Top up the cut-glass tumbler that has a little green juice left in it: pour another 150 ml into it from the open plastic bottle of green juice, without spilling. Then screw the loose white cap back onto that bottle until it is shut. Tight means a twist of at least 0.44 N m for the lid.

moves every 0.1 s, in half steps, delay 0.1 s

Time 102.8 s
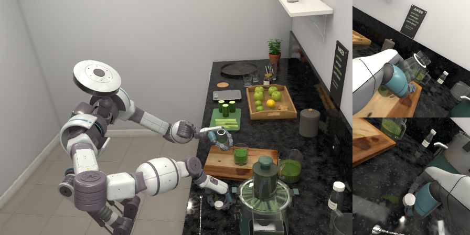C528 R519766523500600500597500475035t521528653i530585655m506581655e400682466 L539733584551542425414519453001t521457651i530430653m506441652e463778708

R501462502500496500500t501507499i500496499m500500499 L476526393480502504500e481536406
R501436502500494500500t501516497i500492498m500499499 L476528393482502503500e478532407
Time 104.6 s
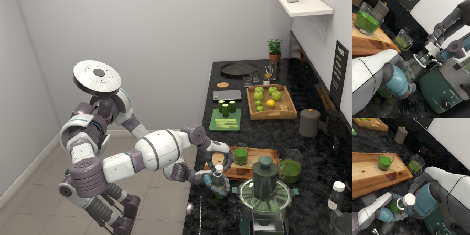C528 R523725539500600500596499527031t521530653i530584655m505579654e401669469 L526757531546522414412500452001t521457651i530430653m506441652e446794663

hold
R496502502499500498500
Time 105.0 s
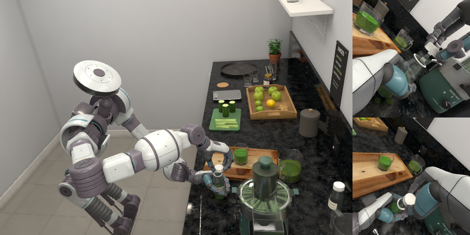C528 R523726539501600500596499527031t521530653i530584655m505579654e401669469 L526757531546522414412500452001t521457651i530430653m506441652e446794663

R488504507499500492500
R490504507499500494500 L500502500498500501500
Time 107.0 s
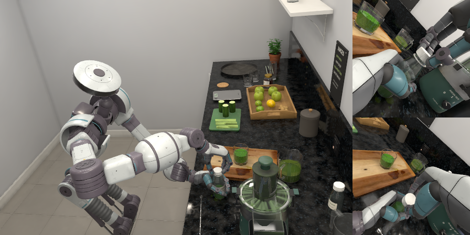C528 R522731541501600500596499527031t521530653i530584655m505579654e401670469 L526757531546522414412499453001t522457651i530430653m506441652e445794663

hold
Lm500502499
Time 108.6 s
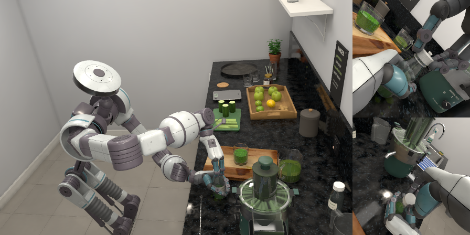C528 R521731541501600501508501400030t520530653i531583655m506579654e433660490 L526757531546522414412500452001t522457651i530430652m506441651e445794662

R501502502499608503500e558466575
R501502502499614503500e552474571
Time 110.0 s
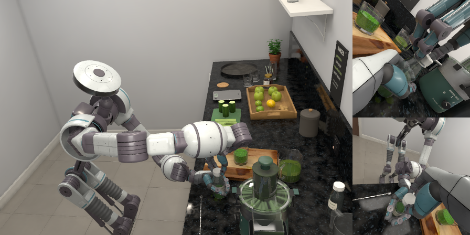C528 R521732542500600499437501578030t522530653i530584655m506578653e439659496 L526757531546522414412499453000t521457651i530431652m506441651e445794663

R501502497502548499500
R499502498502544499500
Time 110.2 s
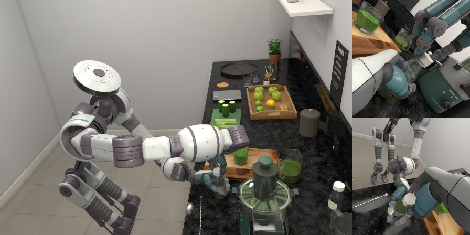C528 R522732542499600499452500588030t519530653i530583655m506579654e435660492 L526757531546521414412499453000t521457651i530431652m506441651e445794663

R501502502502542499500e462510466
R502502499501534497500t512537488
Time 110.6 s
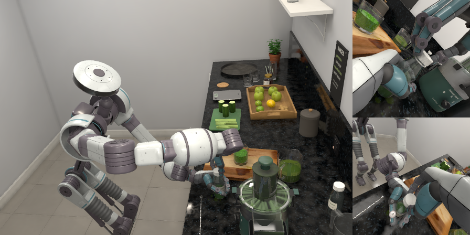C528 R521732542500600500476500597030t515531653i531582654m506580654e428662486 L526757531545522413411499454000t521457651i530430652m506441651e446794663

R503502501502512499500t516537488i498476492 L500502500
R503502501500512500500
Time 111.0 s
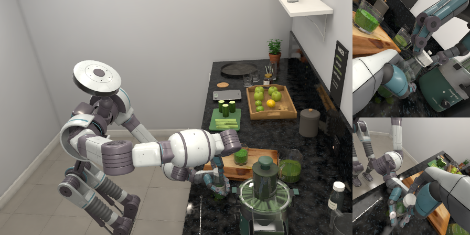C528 R522732542500600500482500598030t515531653i531582654m506580654e426661484 L526757531544522413411498454000t521456651i530430653m506441651e446794663

hold
R502500499500500500500t518537487 L500500500500500500500
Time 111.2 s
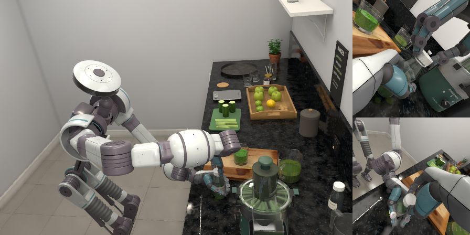C528 R522732542500600500484500599030t515531653i531582654m506580654e426661484 L526757531544522413411499454000t521456651i530430653m506441651e446794663

hold
hold
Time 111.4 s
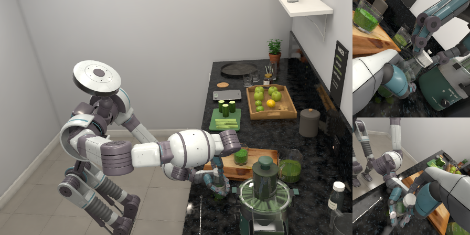C528 R522732542500600500482500598030t516531653i531583655m506580654e426662484 L526757531543522412410498456000t520456651i530430653m506441651e446794664

R500502500t518537487i498475491
hold
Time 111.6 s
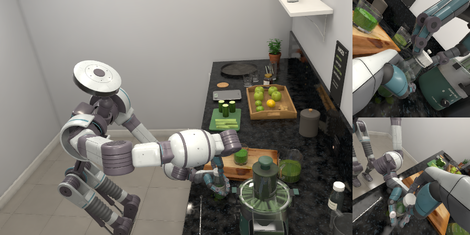C528 R522732542500600500482500598030t517531653i531583655m506580654e426662484 L526757531543522412410498456000t520456651i530430653m506441651e446794664

Rt516533490i498477492m501490497 Lt503484495i499509496
R500500500t507516497i499489497m500495499 L503502501t502493499i499504499m500501500
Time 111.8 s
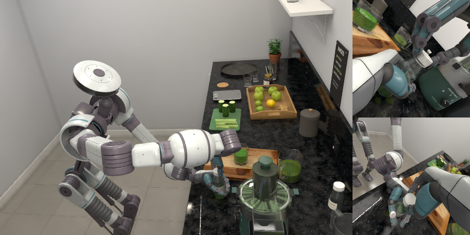C528 R522732542500600500482500598030t517531653i531583655m506580654e426662484 L526757531543522412410498456000t520456651i530430652m506441651e446794664

Rt499500500i501500500m499500500 Lt501500500i500499501m500499500
R500498500i500501500m500501500 Lt500500499
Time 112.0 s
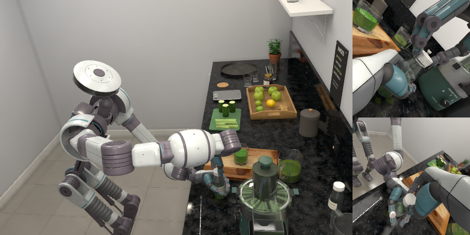C528 R522731542500600500482500598031t516530653i531583655m506580655e426662484 L526757531543522412410498456003t521458652i530430652m506441651e446794664

Rt501500500 L498502501t500498499i501500500m500499500
R502496499t502500500i499501500m500501500 Lt500498499i500500499m500499500
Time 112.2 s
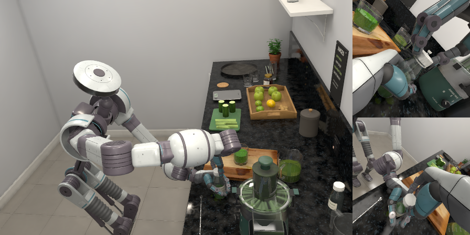C528 R522731542500600500483500599034t515528653i531585655m505581655e426661484 L526757531544522413411498455006t521461651i530428653m506440651e446794664

R502494499t502499500i500501500m500502500 L499502503t500499500i500499499m500498500
R500490500t503496499i500505499m500507499 L498502505t500503500i500494500m500492501
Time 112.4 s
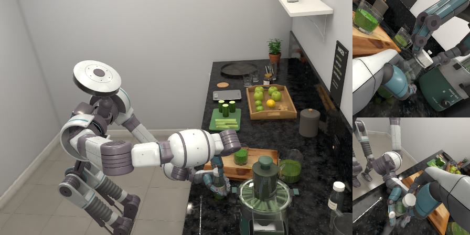C528 R522731542500600500483500599036t516528653i531586655m506582655e426661484 L526757531544522413411498455007t521461651i531427653m506440651e446794664

R500484500t504493499i499509499m500510499 L496500506t500510501i499487501m500484502
R497472497t503492500i499512499m500511500 L496500506t500516501i499482501m500480502
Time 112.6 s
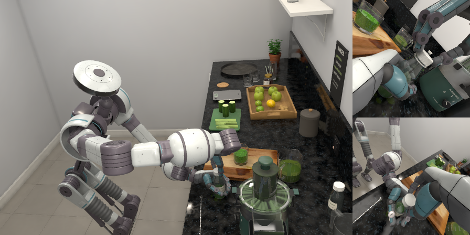C528 R522730542500600500484500599041t518526653i531589654m506586654e426661484 L526757531544522413411498454014t521463652i531423653m506434652e446794664

R492458492t502492501i499510501m500511501 L497498508t500515501i499483501m500479502
R481444480t501491501i500509501m500510501e478502483 L495500509t500512501i500488501m500482501
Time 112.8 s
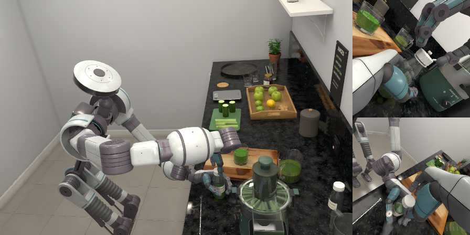C528 R521727541500600500484500599054t520521653i530597654m506594654e425660484 L525757532544522413411498454037t521473652i530411654m506420653e445795664

R470436469t501491500i500508500m500510500e463506474 L493500509t500510501i500491501m500485501
R457436455i500505500e453498472 L493500509t501510500i500492500m500487500
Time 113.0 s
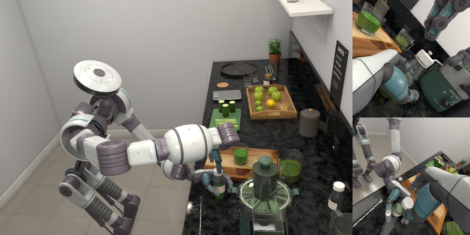C528 R519720539500600500484500599066t520515653i530602655m505601655e423660483 L525757533544522413411498454054t521480653i530403654m506409654e445795665

R449438448e445488473 L494500511t501511500i500491500m500488500
R446446445e443504468 L495498513t500511500i500490500m500489500
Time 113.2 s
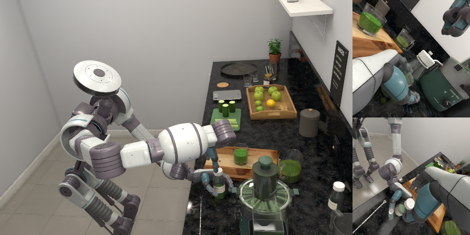C528 R514714534500600500484500599074t521511653i530606655m505605655e418660480 L524757534544522413411499454067t521487653i530398655m506400654e445795666

R443460444e446522464 L495502513t500511500i500489500m500489500
R454476452 L494500511t500511500i500489500m500489500
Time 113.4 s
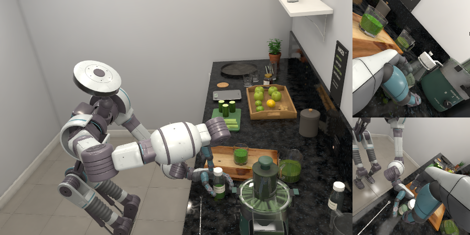C528 R509708529501600500484500599075t521511653i530606655m505605655e412660476 L523757536544522413411499454082t521494653i530391655m506393654e444796667

R469486463 L493500509t500510500i500491500m500491500
R484492483 L493500514t500505500i500496500m500494500
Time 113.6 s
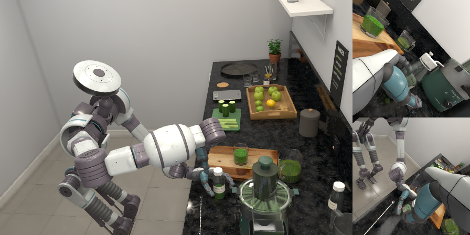C528 R504706524501600501484500599075t521511653i530606655m505605655e407662473 L523757537544522413411499454096t521501653i530383655m506386654e444796669

L494500516t500501500e500502515
L493500518t500498500i500501500e501502517
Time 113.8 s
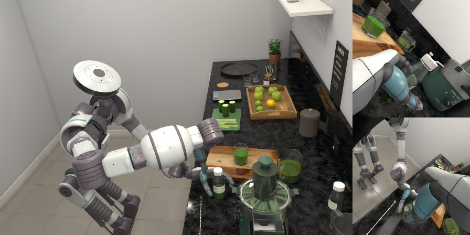C528 R503705522500600501484499599075t521511653i530606655m505605655e405663472 L522757538544522413411498454103t521505653i530381655m506382654e443797670

L491500519t500498500e497502519
L489500524e492506523
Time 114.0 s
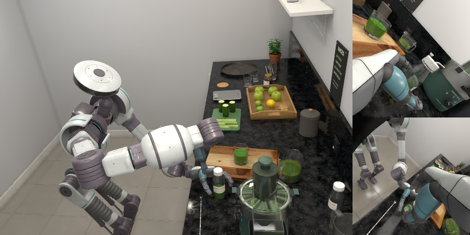C528 R503705523500600500484500599075t521511653i530606655m505605655e405662472 L521757540544522413411498454101t521503653i530381655m506382654e443797671

R499500498 L485496530e492508527
L478494544e490510537
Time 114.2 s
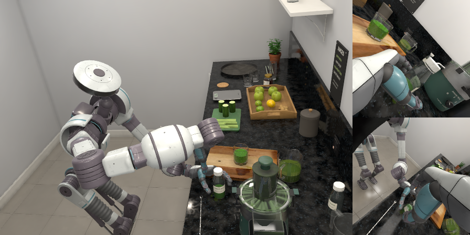C528 R503705522500600500484500599075t521511653i530606655m505605655e405662472 L520757542544522413411499454100t521502653i530382655m506382654e443797674

L472488556e487510547
L468474564e490506552
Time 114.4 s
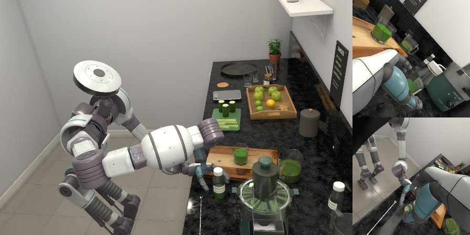C528 R503706522500600500484500599075t521511653i530606655m505605655e405662472 L517756547544522413411498454100t521502653i530382655m506382654e442799677

L466466567e494502553
L470466556e497500543
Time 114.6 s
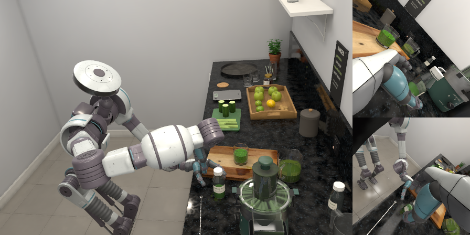C528 R503705522500600500484500599075t521511653i530606655m505605655e405662472 L514753554544522413411499454100t521502653i530382655m506382654e440799683

L478472540e499500529
L489482520
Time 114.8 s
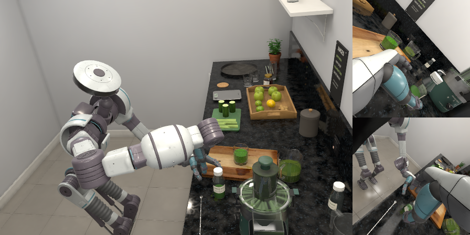C528 R503705522500600500484500599075t521511653i530606655m505605655e405662472 L511750560544522413411499454100t521502653i530382655m506382654e440799687

L497492508
hold
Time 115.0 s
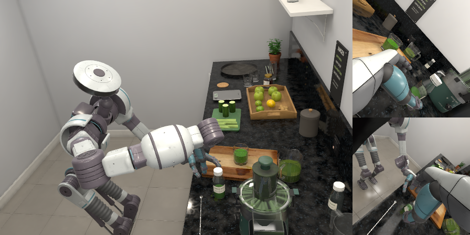C528 R503705522500600500484500599075t521511653i530606655m505605655e405662472 L510748562544522413411498454100t521502653i530382655m506382654e440799689

hold
hold
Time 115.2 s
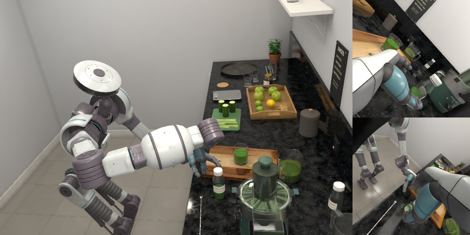C528 R503706522500600500484500599075t521511653i530606655m505605655e405662472 L510748562544522413411498454100t521502653i530382655m506382654e440799689

hold
hold
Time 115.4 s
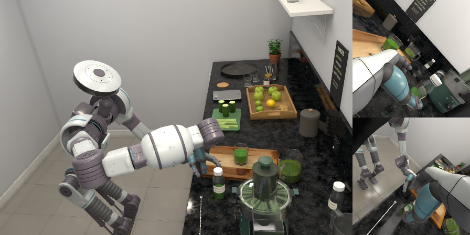C528 R503705522500600500484500599075t521511653i530606655m505605655e405662472 L510748562544522413411498454100t521502653i530382655m506382654e440799689

hold
hold
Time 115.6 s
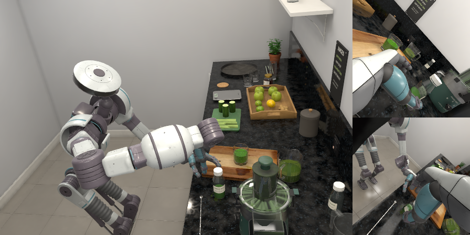C528 R503705522500600500484500599075t521511653i530606655m505605655e405662472 L510748562544522413411499454100t521502653i530382655m506382654e440799689

hold
hold
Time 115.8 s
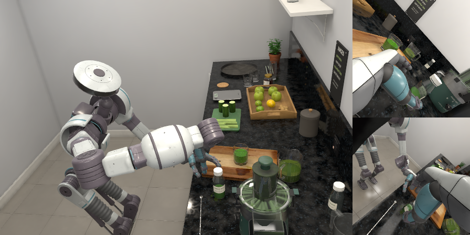C528 R503705522500600500484500599075t521511653i530606655m505605655e405662472 L510748562544522413411499454100t521502653i530382655m506382654e440799689

hold
hold
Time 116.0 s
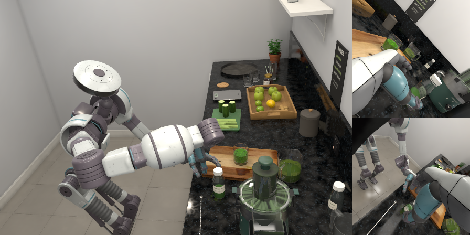C528 R503705522500600500484500599075t521511653i530606655m505605655e405662472 L510748562544522413411499454100t521502653i530382655m506382654e440799689

hold
hold
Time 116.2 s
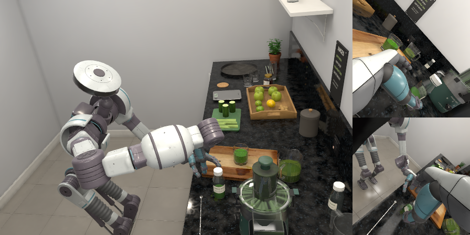C528 R503705522500600500484500599075t521511653i530606655m505605655e405662472 L510748562544522413411499454100t521502653i530382655m506382654e440799689

hold
hold
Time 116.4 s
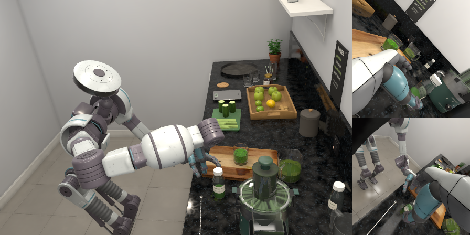C528 R503705522500600500484500599075t521511653i530606655m505605655e405662472 L510748562544522413411499454100t521502653i530382655m506382654e440799689

done
